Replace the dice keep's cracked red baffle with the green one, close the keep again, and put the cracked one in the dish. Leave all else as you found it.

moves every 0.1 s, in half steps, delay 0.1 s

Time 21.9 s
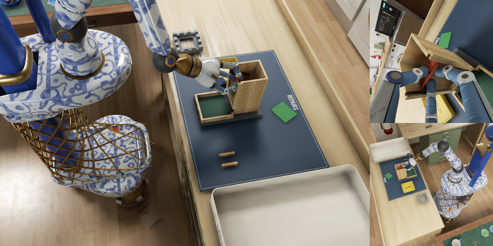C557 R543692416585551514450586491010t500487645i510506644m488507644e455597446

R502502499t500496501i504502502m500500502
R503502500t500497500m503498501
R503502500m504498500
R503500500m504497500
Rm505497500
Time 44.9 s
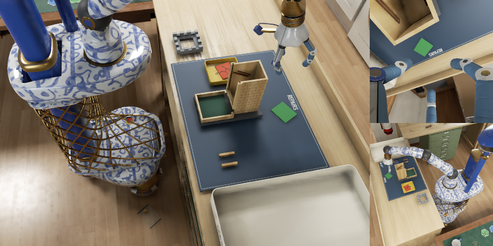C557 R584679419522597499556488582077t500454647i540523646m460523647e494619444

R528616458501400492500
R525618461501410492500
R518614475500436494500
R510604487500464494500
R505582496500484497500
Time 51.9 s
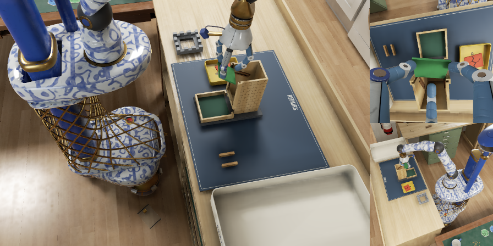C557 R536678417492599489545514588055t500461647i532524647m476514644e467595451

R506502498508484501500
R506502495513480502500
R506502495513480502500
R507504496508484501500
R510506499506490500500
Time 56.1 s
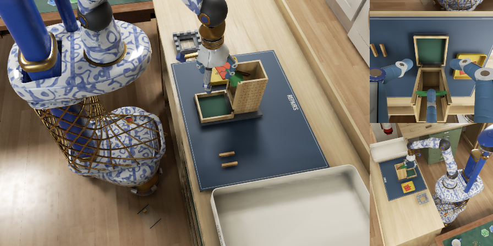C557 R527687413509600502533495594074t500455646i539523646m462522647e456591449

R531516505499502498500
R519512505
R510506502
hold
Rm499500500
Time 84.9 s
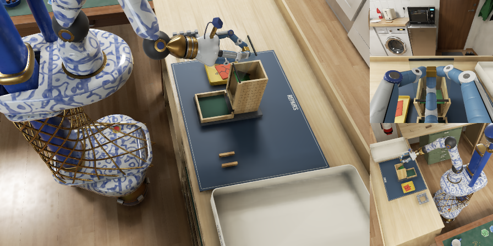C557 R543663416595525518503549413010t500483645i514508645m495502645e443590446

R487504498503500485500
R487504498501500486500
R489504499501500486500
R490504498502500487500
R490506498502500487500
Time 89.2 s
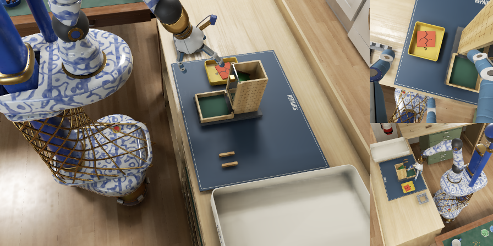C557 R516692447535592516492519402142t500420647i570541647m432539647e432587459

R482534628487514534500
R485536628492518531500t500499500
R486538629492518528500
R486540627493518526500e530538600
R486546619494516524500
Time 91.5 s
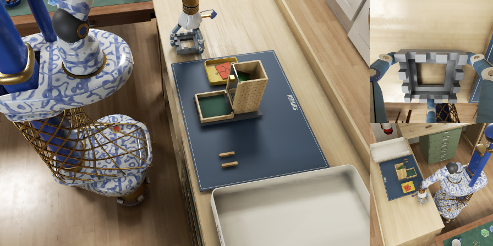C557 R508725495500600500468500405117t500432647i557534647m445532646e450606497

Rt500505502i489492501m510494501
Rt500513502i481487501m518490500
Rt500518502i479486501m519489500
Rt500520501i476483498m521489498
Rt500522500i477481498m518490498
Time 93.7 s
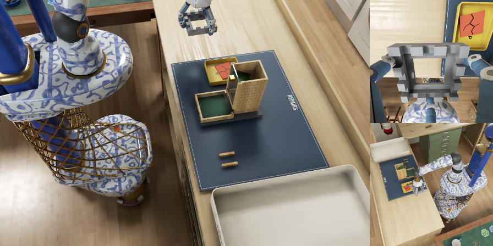C557 R518688478500600500468500405107t500430646i555530647m454525647e443595482

R557444400t501522501m508492499
R557446400500502500500t501522502i480478498
R557448400t502522502m507492499
R557452400t502522502i479478498
R557466400497500500500t502522502
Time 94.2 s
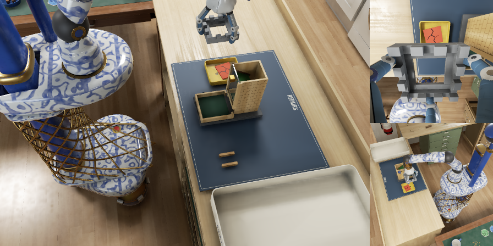C557 R533674452500600500466500406107t500430646i555530647m454524647e456599475

R557478400496502498500t502522502
R557490403496502498500t502522502
R555498404496500498500t502522502m506492500
R554504405495500497500t502522502
R550508411495500497500t502522502
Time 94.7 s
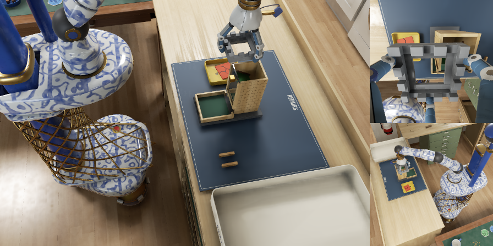C557 R549672424500600496466496406108t500430646i555530647m453523647e474611462

R535518436496500498500t502522502m507493499
R522528464t502522502
R508520488t502522502
R503506497t502522502
R501500502499500498500t502522502
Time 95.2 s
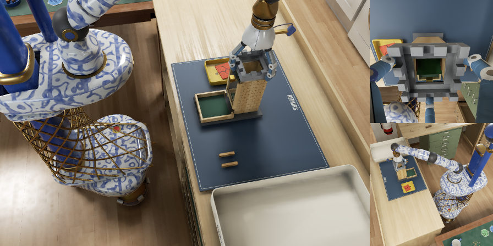C557 R553676417501600495466495406108t500430646i555530647m453523647e480617456

Rt502522501
R498498501t502522501
Rt502522502
Rt502522502
R496502498498500501500t502522502e502504509
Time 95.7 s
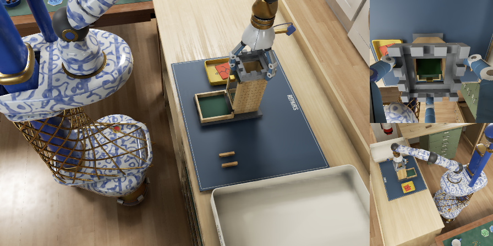C557 R553676417501600494466495406108t500430646i555530647m453523647e479617456

R493504498497502503500t502522502m508494499
R490506498t502522502
R493506498498500501500t502522501
R496508498498500501500t502522501
R500508500t502522502
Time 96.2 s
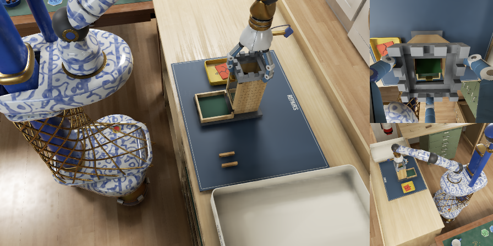C557 R551677417499600492465493407107t500430646i555530647m453523647e479617458

R500506500t502522502
R500504500t502522502
R500502503t502522501
R500502503502500499500t502522501
R498500501506500500500t502522502
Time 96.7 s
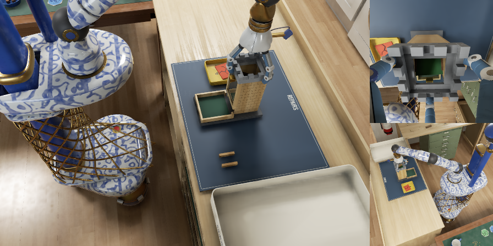C557 R552679417500600492465493407107t500430646i555530647m453523647e479617459

R499502498507500502500t502522502
R500504497508500501500t502522502
R500504497506500500500t502522501
R500504497t502522501
R500504500t502522501
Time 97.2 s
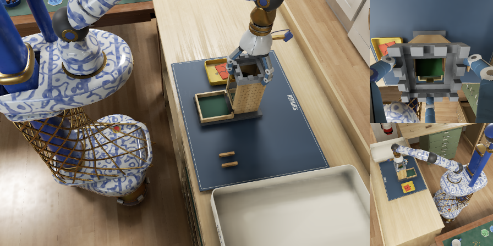C557 R552680417498600497465497406107t500430646i555530647m453523647e481618456

R500502500t502522502
Rt502522502
R500502500t502522502
Rt502522501
R500500500t502522502
Rt502522502
R500500500500500500500t502522502
Rt502522502
Rt502522501
Rt502522501
Rt502519502i479484499m507494499
Rt501509502i491491501m503498500
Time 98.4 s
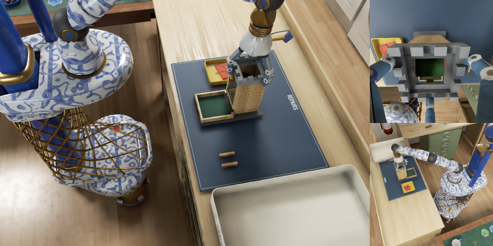C557 R552680417499600498465498406107t500430646i555531647m453523647e480618456

R500502500t500499500i501500500m500500501
Rt500499500m499500500
Rt500499500i502500500m499501500
Rt500498500i502500500m498501500
Rt500497500i504501500m497502500
Rt500494500i509505500m488509500
Rt500494501i512508500m483513500
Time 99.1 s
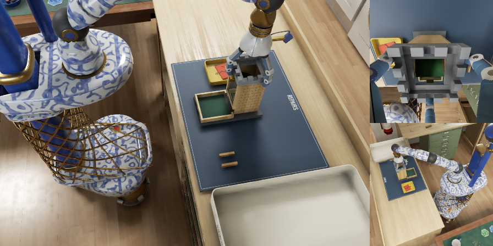C557 R552681417499600498465497406120t500424646i561534647m447527647e481618456

R497478500t500495501i510507500m482514499
R497450500t500496500
R496426498i502501500
R496418498t500499500
R499416498
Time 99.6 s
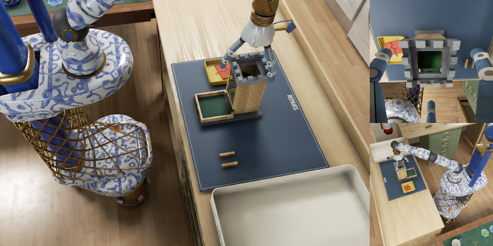C557 R551667416499600498465497406142t500418646i571541647m429541646e479617453

R497416500
R497426500499500498500
R497440500499500496500
R497462500500500494500
hold
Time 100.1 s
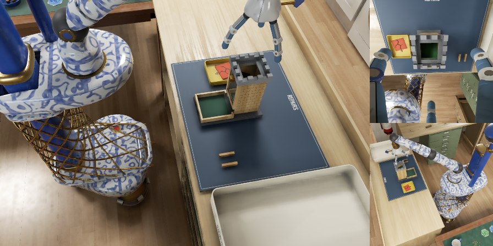C557 R551650416502600497465498406142t500418646i571541647m429541646e479617446

R500498500
hold
hold
hold
hold
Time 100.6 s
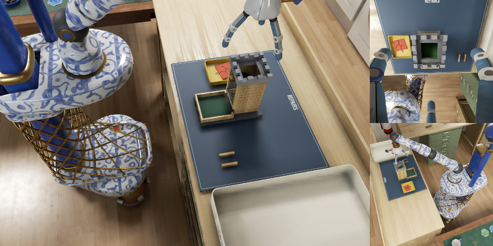C557 R551650416502600497465498406142t500418646i571541647m429541646e479617446

hold
hold
hold
hold
hold
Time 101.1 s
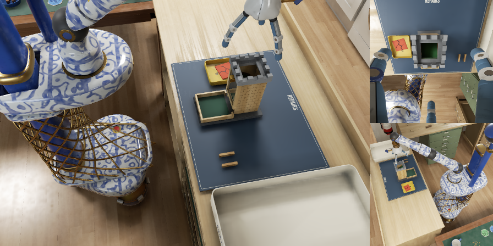C557 R551650416502600497465498406142t500418646i571541647m429541646e479617446

done
